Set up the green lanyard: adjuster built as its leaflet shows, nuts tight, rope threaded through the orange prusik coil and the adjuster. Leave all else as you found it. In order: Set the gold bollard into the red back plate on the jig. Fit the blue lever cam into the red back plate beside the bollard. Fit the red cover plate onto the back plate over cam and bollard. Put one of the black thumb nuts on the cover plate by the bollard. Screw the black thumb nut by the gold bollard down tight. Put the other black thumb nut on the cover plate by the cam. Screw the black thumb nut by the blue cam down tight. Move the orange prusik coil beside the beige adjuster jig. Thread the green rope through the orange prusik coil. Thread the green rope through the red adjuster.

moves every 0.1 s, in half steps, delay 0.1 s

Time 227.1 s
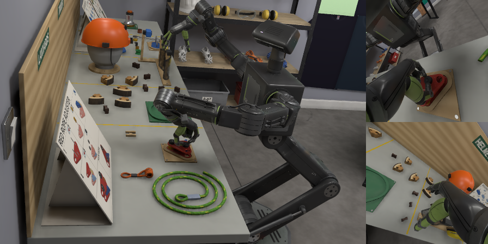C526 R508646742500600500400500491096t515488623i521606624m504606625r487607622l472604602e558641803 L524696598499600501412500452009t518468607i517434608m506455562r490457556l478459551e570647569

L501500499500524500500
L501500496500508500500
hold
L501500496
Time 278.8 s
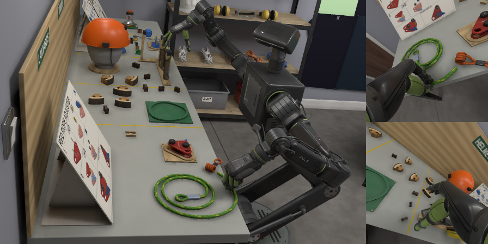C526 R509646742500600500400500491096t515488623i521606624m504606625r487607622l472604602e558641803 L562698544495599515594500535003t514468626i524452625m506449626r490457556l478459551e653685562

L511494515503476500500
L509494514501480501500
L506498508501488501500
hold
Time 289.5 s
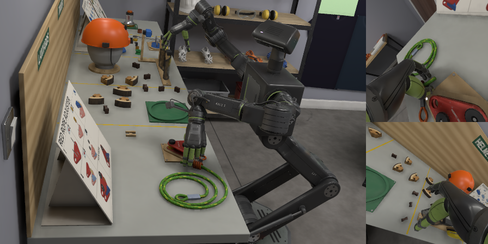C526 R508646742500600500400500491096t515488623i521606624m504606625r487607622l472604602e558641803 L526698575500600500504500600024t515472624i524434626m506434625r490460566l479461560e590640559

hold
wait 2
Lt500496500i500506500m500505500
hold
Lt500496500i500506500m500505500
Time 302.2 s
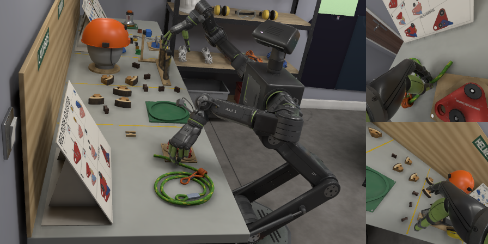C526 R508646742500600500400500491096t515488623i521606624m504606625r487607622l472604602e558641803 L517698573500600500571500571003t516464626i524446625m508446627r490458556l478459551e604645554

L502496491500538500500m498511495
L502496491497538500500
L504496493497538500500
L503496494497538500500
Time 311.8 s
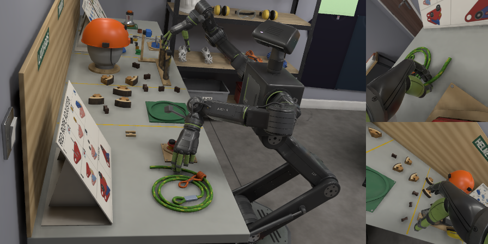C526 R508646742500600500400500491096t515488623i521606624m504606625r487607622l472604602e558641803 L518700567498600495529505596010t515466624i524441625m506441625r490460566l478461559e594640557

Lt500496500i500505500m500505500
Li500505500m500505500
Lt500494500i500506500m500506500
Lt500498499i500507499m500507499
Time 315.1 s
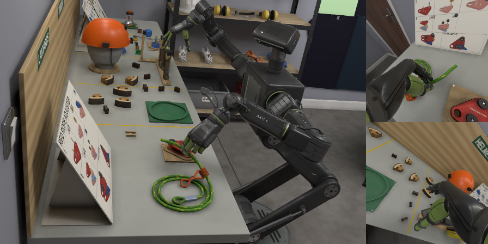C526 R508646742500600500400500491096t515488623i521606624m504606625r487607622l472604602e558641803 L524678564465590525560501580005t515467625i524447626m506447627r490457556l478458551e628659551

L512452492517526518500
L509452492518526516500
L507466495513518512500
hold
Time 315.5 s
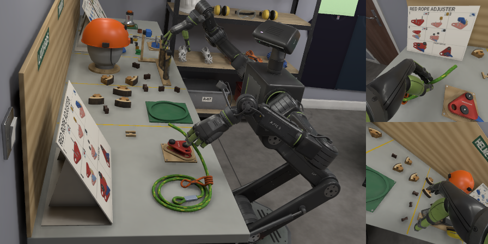C526 R509646742500600500400500491096t515488623i521606624m504606625r487607622l472604602e558641803 L526668563461582542574500568005t515467625i524447626m506447627r490457556l478458551e632663552

L500496500
hold
hold
L497516506494506495500
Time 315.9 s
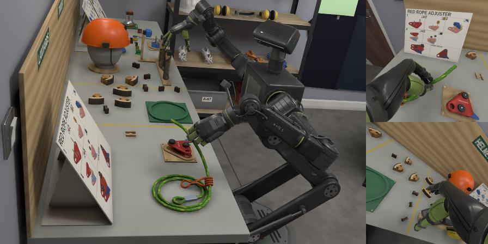C526 R508646742500600500400500491096t515488623i521606624m504606625r487607622l472604602e558641803 L526667563461581544574500567005t515467625i524447626m506447627r490457556l478458551e632663552

L495536509485516489500
L492548509481520485500
L493550507479522484500
L493548507479522487500
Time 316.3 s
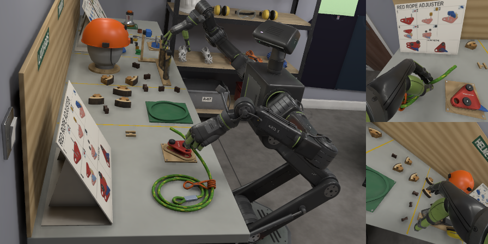C526 R508646742500600500400500491096t515488623i521606624m504606625r487607622l472604602e558641803 L525677564475589538583500556005t515467625i524447626m506447626r490457556l478458551e630661551

L493544507478520488500
L495540506482518490500
L497534506485514492500
L499532504488510495500
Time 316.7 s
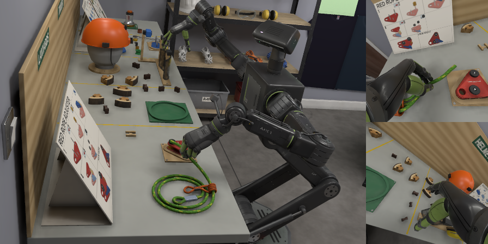C526 R508646742500600500400500491096t515488623i521606624m504606625r487607622l472604602e558641803 L525686565486595528590500545005t515467625i524447626m506447626r490457556l478458551e627659551

L499530504490510496500
L497528503490510496500
L499528501490510496500
L499520501494508497500
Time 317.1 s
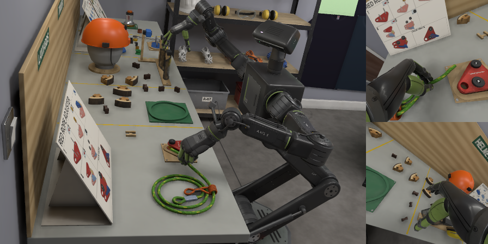C526 R508646742500600500400500491096t515488623i521606624m504606625r487607622l472604602e558641803 L525692565491597522592500539005t515467625i524447626m506447626r490457556l478458551e627659551

hold
L501498501
hold
hold
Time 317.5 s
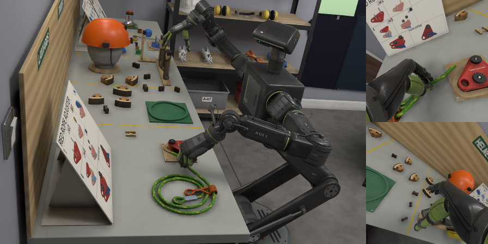C526 R508646742500600500400500491096t515488623i521606624m504606625r487607622l472604602e558641803 L525694565492597521593500536005t515467625i524447626m506447626r490457556l478458551e627659551

hold
L500500500500508500500
L500500500500516500500
L500500500500518500500
L501500501499518501500
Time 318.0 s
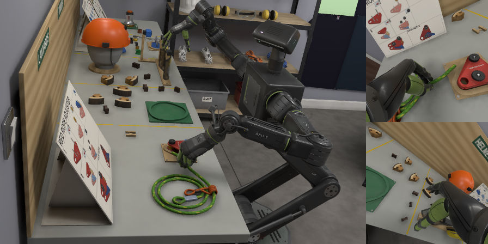C526 R508646742500600500400500491096t515488623i521606624m504606625r487607622l472604602e558641803 L525695565494597522596500529005t516467625i524447626m506447626r490457556l478458551e626659551

L500502506499518501500
L501502511500518500500
L498500517500516500500
L498500520500514500500
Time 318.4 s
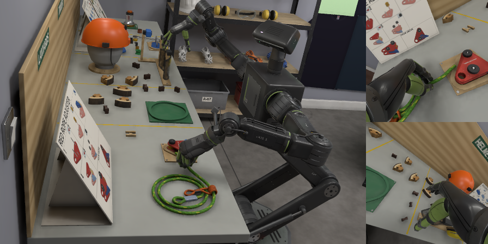C526 R508646742500600500400500491096t515488623i521606624m504606625r487607622l472604602e558641803 L525695566496598522598500518005t516467625i524447626m506447626r490457556l478458551e626659551

L498502523499510499500
L497502524497506500500
L496500526497504500500
L496500523497504500500
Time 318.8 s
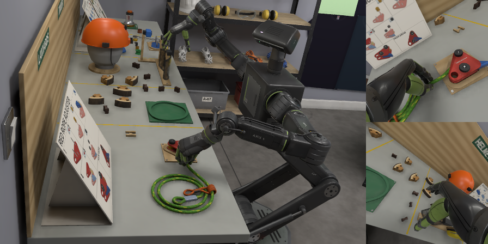C526 R508646742500600500400500491096t515488623i521606624m504606625r487607622l472604602e558641803 L524696571498598521600500510005t516467625i524447626m506447626r490457556l478458551e624658551

L496500523
L494500524497502500500
L493500523496502499500
L493500523
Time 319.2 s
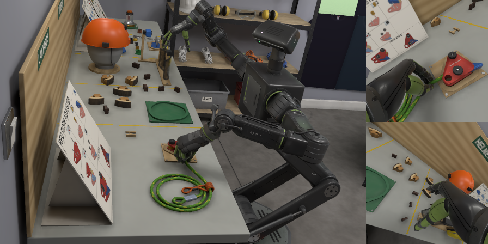C526 R508646742500600500400500491096t515488623i521606624m504606625r487607622l472604602e558641803 L523696576498598519600500508005t516467625i524447626m506447626r490457556l478458551e622657551

L491498522497500500500
L491498522497500500500
L491498522497502500500
L493500520
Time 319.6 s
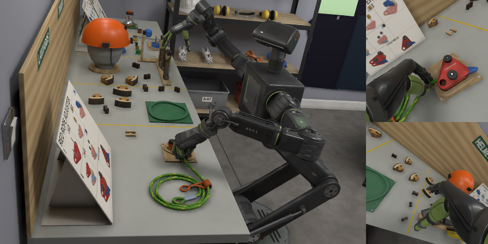C526 R508646742500600500400500491096t515488623i521606624m504606625r487607622l472604602e558641803 L521696581499599517600500507005t516467625i524447626m506447626r490457556l478458551e618655551

L494498513
L497498506
hold
hold
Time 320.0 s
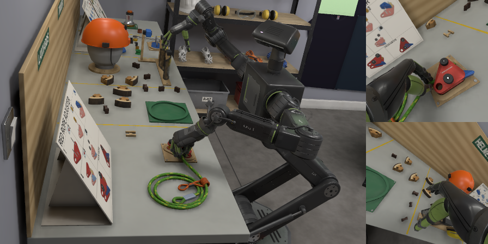C526 R508646742500600500400500491096t515488623i521606624m504606625r487607622l472604602e558641803 L520697583499599516600500507005t516467625i524447626m506447626r490457556l478458551e617655551

L495498503496504499500
L486498509493510499500
L482498511492514500500
L484498509492512500500
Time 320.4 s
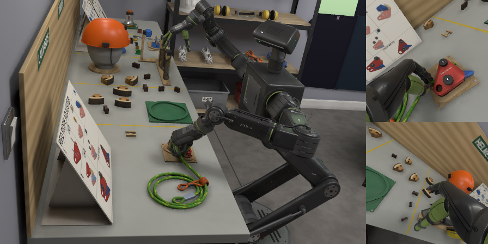C526 R508646742500600500400500491096t515488623i521606624m504606625r487607622l472604602e558641803 L518697584500599513600500502005t516467625i524447626m506447626r490457556l478458551e615654551

L492498506
hold
hold
L500498500500502500500
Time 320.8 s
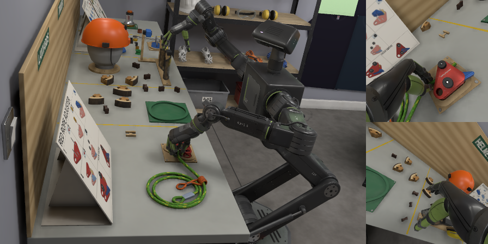C526 R508646742500600500400500491096t515488623i521606624m504606625r487607622l472604602e558641803 L517697585500600510600500498005t516467625i524447626m506447626r490457556l478458551e612652551

hold
hold
hold
Lt501478492i497509496m499509495r500500501
Lt500488496i499501498m500501497r500502503l500500502
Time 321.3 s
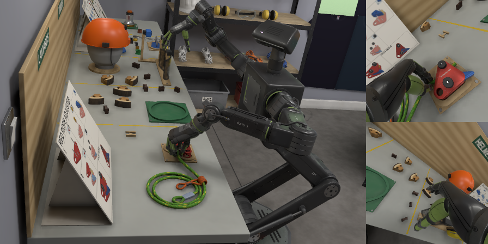C526 R508646742500600500400500491096t515488623i521606624m504606625r487607622l472604602e558641803 L517697585501600510600500497005t516467625i524447626m506447626r490457556l478458551e612652551

Lt500500499i500491500m500492499r500501505l501503505
Lt500504499i500490499m501489499r500502505l501503507
Lt499506499i499491499m500490499r500501504
Lm500495500r500500502l500501504
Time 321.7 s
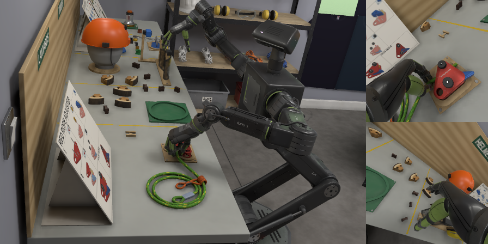C526 R508646742500600500400500491096t515488623i521606624m504606625r487607622l472604602e558641803 L517697585501600510600500497015t515468624i524438625m506438625r490459561l479461557e612652551

Li500499500r500500502l500500502
Lr500500502
L501490499r500500502e501490501
L501472496t500499500r500500502
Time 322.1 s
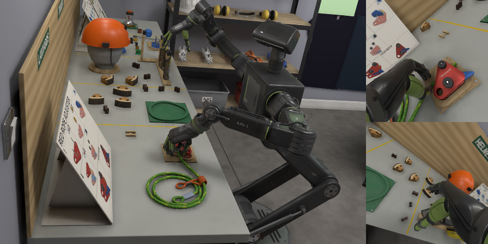C526 R508646742500600500400500491096t515488623i521606624m504606625r487607622l472604602e558641803 L517696585501600510600499497021t515471624i524436625m506435625r490459564l479461559e612651551

L509464487499492501500t500501500i500499500m500499500
L526476475494480500500
L539492462493470499500
L544500456491466498500i500499500
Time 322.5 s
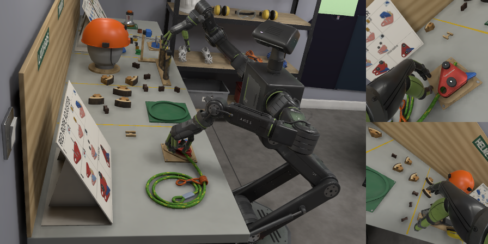C526 R508646742500600500400500491096t515488623i521606624m504606625r487607622l472604602e558641803 L520691580499600507600500507022t515472624i524435625m506434625r490459566l479461560e617653551

L546502455491464498500
L547504454491462498500
L536504463491470498500
L518500483
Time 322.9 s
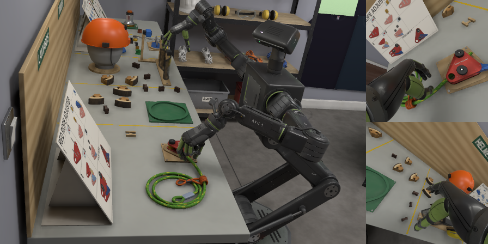C526 R508646742500600500400500491096t515488623i521606624m504606625r487607622l472604602e558641803 L530692570499600502594500533023t515472624i524434625m506434625r490459566l479461560e625658551

hold
hold
hold
L511504491501498499500t500501500i500499500m500499500
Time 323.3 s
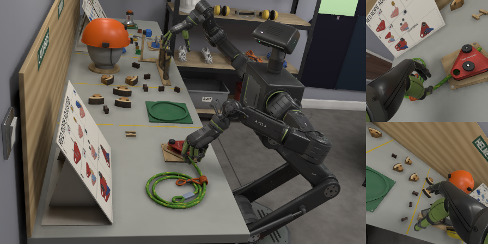C526 R508646742500600500400500491096t515488623i521606624m504606625r487607622l472604602e558641803 L531692569500600500593500536023t515472624i524434625m506434625r490459566l479461560e625658551

L522508485
L526512483500498500500
L522512485499498499500
L514514491
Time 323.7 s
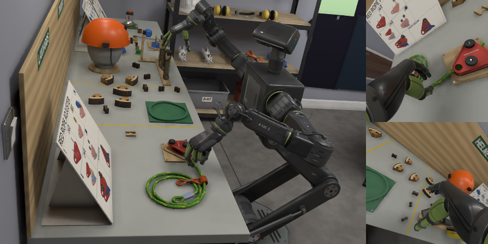C526 R509646742500600500400500491096t515488623i521606624m504606625r487607622l472604602e558641803 L535694566500600500593500538025t515473624i524433625m506433625r490459566l479461560e630662551

L505518497
L500520500500500500500
L500518500
L500510500
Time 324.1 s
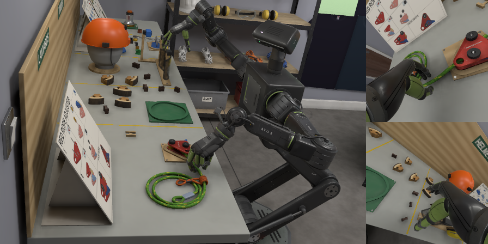C526 R508646742500600500400500491096t515488623i521606624m504606625r487607622l472604602e558641803 L536698565501600500593499538025t515473624i524433625m506433625r490459566l479461560e631663551

hold
hold
Lt500496500i500504500m500505500
hold
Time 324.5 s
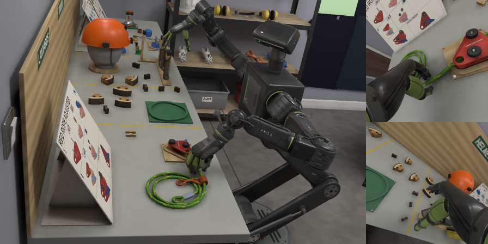C526 R508646742500600500400500491096t515488623i521606624m504606625r487607622l472604602e558641803 L536699565501600500593499538024t515473624i524434625m506434625r490459566l479461560e631663551

Li500504500
Lt500497500i500504500m500505500
Li500504500m500505500
Lt500497500i500504500m500505500
